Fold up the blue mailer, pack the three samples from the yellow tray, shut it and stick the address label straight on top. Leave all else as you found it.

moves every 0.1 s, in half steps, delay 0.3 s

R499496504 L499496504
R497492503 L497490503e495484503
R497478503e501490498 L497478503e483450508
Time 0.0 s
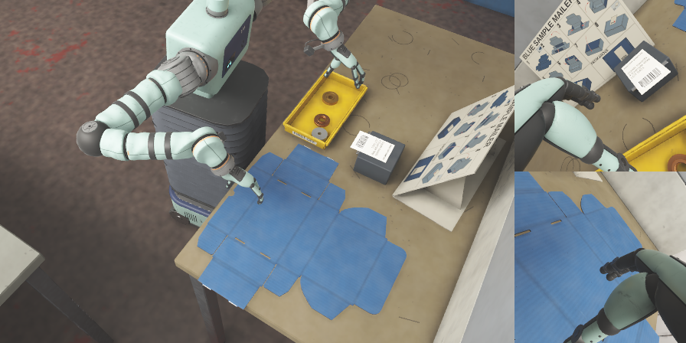C556 R494769415500600500591500459080t513490603i518589604m503590605e399728430 L566740497500600500409500541080t513510603i518411604m503410605e572704576

R497462503499500498500e501480498 L495462505499500498500e475428510
R497450503e501472496 L495448505e472424511
R497452503e502466494 L497452503e477434508
R499458504e503458495 L499458504e480442505
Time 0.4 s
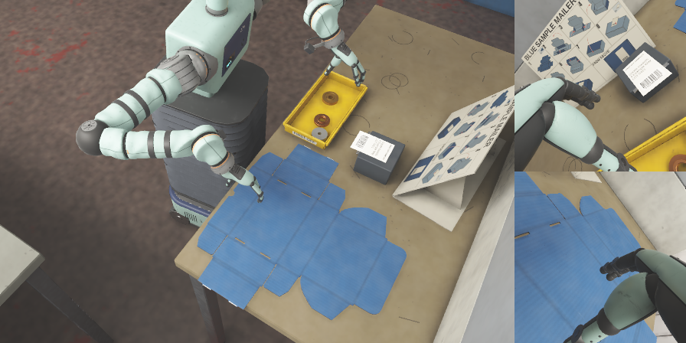C556 R494766415500600500591500459080t513490603i518589604m503590605e399727430 L566737497500600500409500541080t513510603i518411604m503410605e570698577

R501460502e503456495 L501460502e482448504
R499460502e501460496 L501462502e485452502
R499458502e501458496 L501462502e485450502
R499456502e503456497 L499458502e485448502
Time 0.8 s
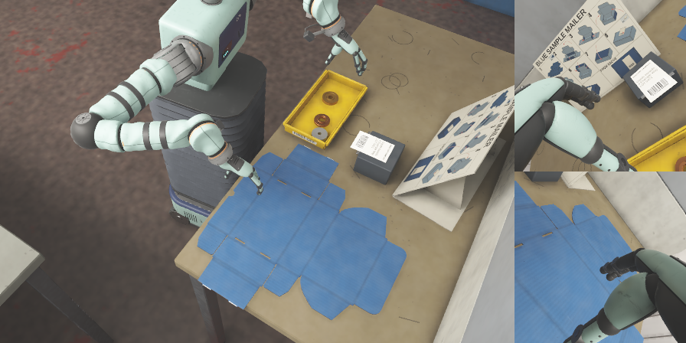C556 R494756416501600500591499459080t513490603i518589604m503590605e399720430 L565727497501600500409501541080t513510603i518411604m503410605e565683579

R499456502e503456497 L499458504e483448502
R499462504499500502500e503462497 L499464504499500502500e485454500
R499472504e503468497 L501472502e490460499
R501484502e501476498 Le493468496
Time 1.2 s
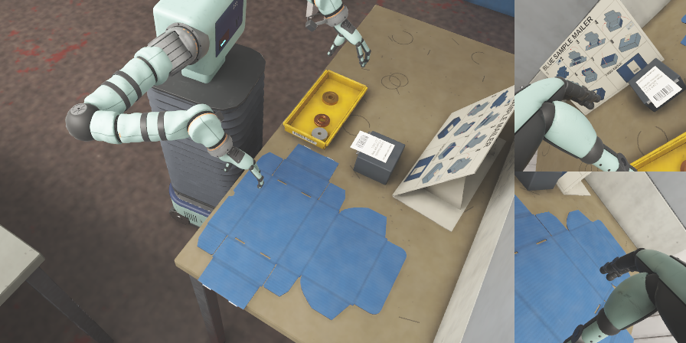C556 R494747415501600500591499459080t513490603i518589604m503590605e399711429 L566718497501600500409501541080t513510603i518411604m503410605e561671580

L501496502
hold
hold
hold
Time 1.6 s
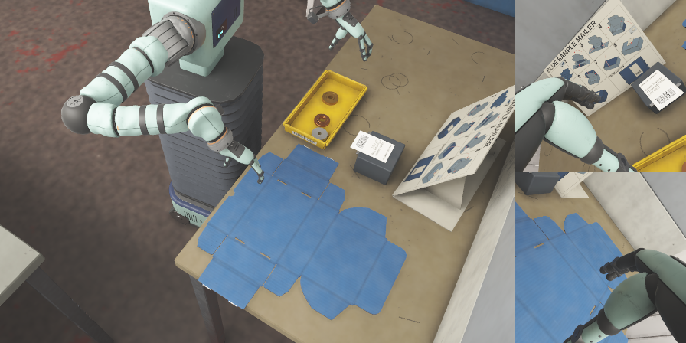C556 R494743415500600500591500459080t513490603i518589604m503590605e399703429 L566714497500600500409500541080t513510603i518411604m503410605e559662580

hold
B499497500
B498491499
B497482497
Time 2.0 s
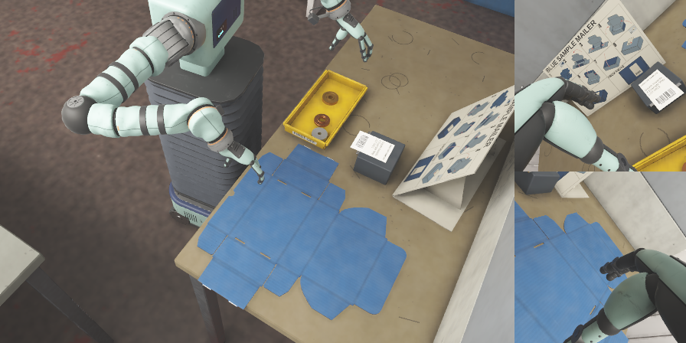C556 R494743415500600500591500459080t513490603i518589604m503590605e399703429 L566714497500600500409500541080t513510603i518411604m503410605e559662580

B495473495
B492465494
R492500492 B491457493
B490450492
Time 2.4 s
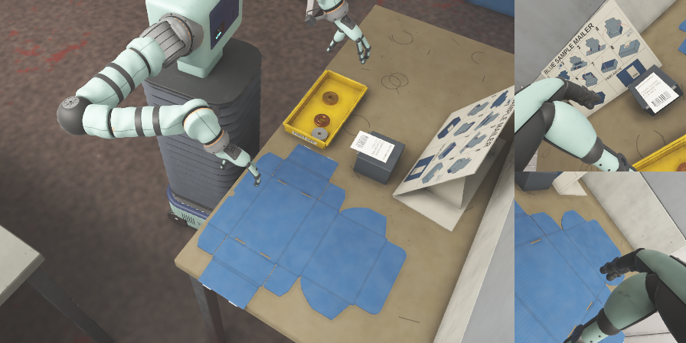C556 R492742413500600499591500458080t513490603i518589604m503590605e396704425 L565714494500600499409500541080t513510603i518411604m503410605e557662576

B488445491
B487441490
B487437490
B486435490
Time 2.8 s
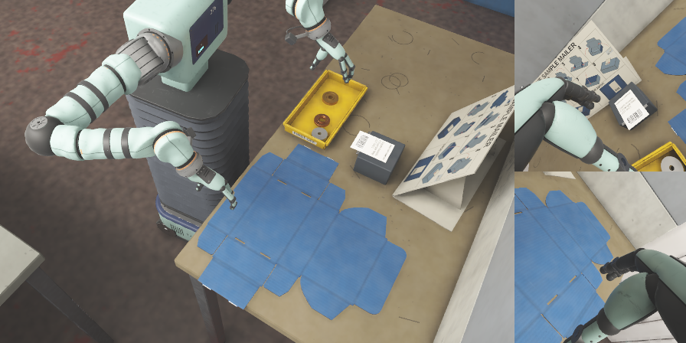C556 R475743394500600500590500456080t513490603i518589604m503590605e383704412 L549714473500600500410500544080t513510603i518411604m503410605e546662559

B486434490
B486434489
B487437489
B487439490
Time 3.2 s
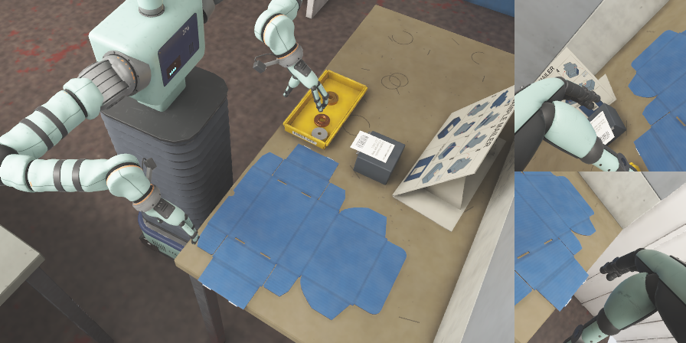C556 R453743370500600500588500453080t513490603i518589604m503590605e362704392 L530714447500600500411500546080t513510603i518411604m503410605e530662534

B488443491
B489450492
B491456493
B492463494
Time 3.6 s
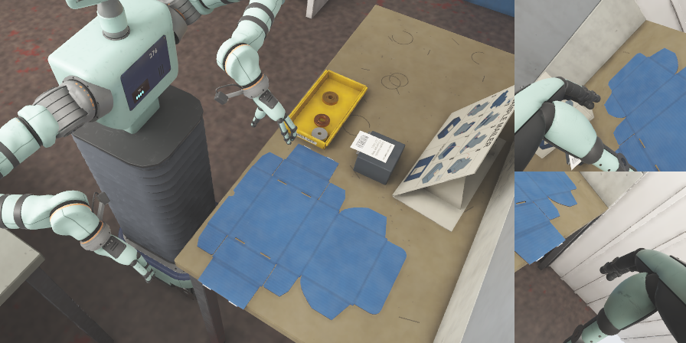C556 R431743348500600500587500451080t513490603i518589604m503590605e340703372 L510714422500600500413500549080t513510603i518411604m503410605e512662509

B494471495
B496480497
B498489499
hold
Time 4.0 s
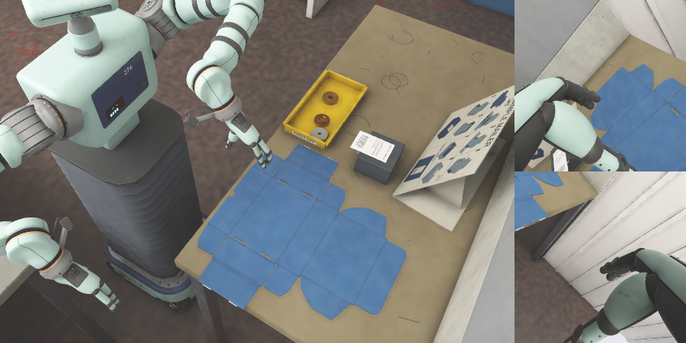C556 R415743333500600500586500449080t513490603i518589604m503590605e324703358 L496714406500600500414500551080t513510603i518411604m503410605e499662492

hold
hold
hold
hold
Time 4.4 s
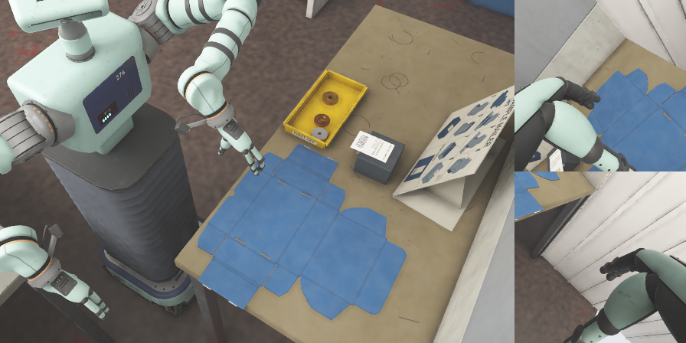C556 R412743330500600500586500449080t513490603i518589604m503590605e320703354 L493714403500600500414500551080t513510603i518411604m503410605e496662488

hold
Lt512493502i500495498m500498500
Lt538470498i502485492m500488498
Lt550444484i503478487m500477493
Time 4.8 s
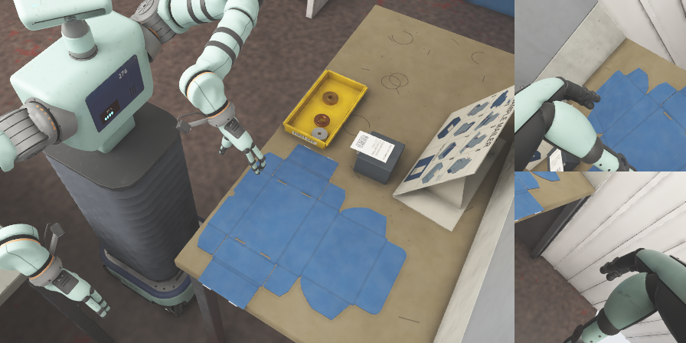C556 R412743331500600500586500449080t513490603i518589604m503590605e320704355 L493714403500600500414500551080t513510603i518411604m503410605e495662487

Lt535427467i504475481m500469485
Lt502429461i503483485
Lt484452472m500487490
Lt481476486i501496495m500493494
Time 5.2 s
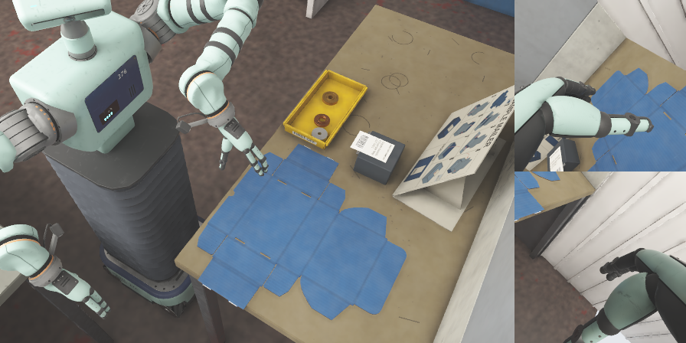C556 R413743331500600500586500449080t513490603i518589604m503590605e320703355 L493714403500600500414500551067t558474598i520395596m503393601e495662487

Lt489493497m500495495
Lt494497499
Rt512507502i500505498m500502500 Li500497496
Rt538530498i502515492m500512498
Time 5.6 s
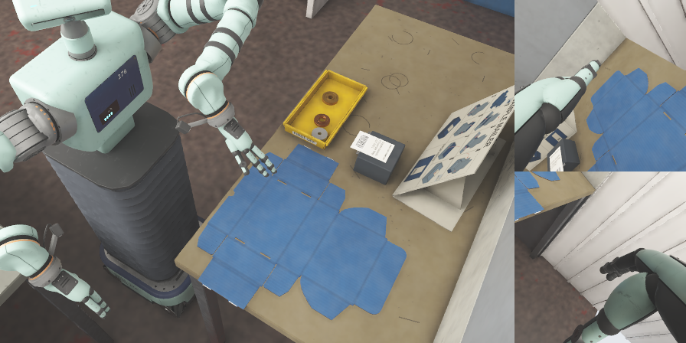C556 R412743330500600500586500449080t513490603i518589604m503590605e320703355 L493714403500600500414500551023t550415563i522384587m503373588e495662487

Rt550556484i503522487m500523493
Rt536573467i504525481m500531485 Li501496495
Rt503571460i503517485
Rt484548472i502510491m500513490
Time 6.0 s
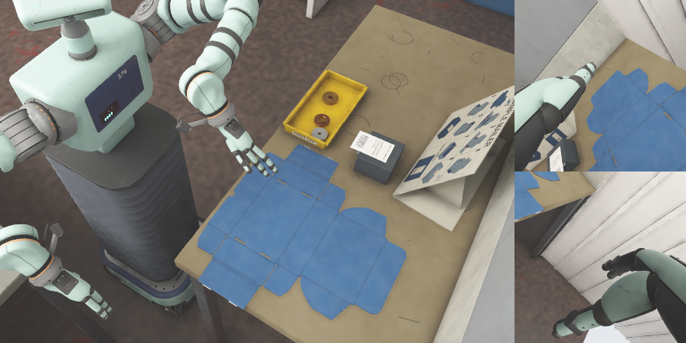C556 R413743331500600500586500449079t538505605i519597601m503597605e320703355 L493714403500600500414500551023t547413562i522383586m503372586e495662487

Rm500507493
Rt488508498m500505495
Rt494503499i500502497
Ri500502497 L503498505500502500500
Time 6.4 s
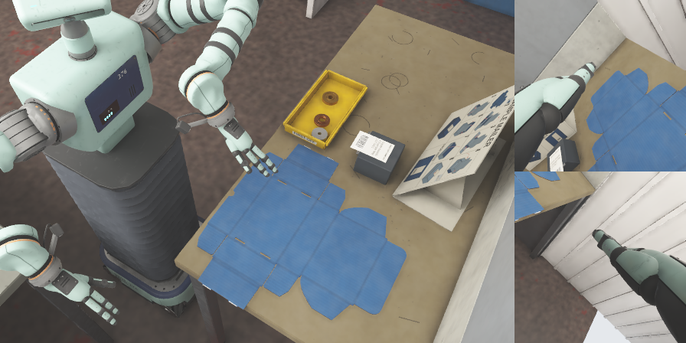C556 R412743331500600500586500449026t556582564i522617585m503624590e320703355 L493714403500600500414500551023t547413562i522382584m503372586e495662487

L513502506503506503500i500498497
L529508508509514506500e521532508
L548514513512520509500e531550515
L569522520512526509500e538566522
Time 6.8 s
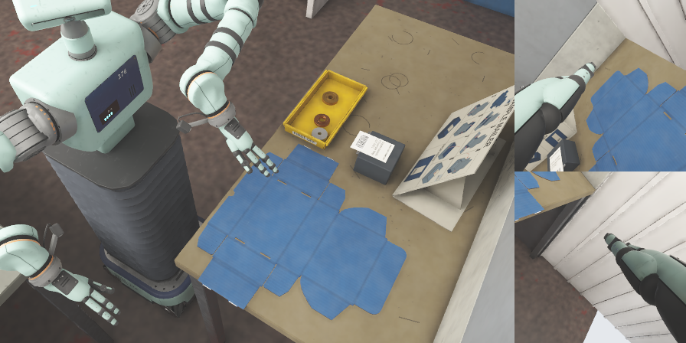C556 R412743331500600500586500449024t547587562i522620582m503628586e320703355 L494714403500600500415499552023t547413562i522382584m503372586e496662487

L589534532513532512500e540580529
L605548549515536512500e539590541
L616564568513538512500e534598552
L621578588511538511500e526600557
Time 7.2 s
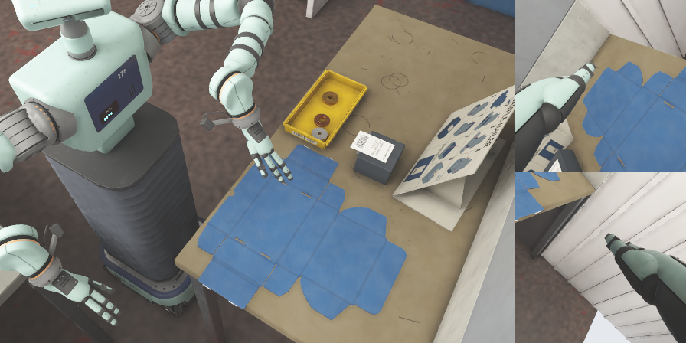C556 R412743331500600500586500449024t547587562i522621581m503628586e320703355 L506719406494599510425488566023t547413562i522382584m503372586e502672491

L620590609510538509500e518600563
L614598623509538506500e507594568
L599602632509534506500e500584562
L581592631507528504500e492568560
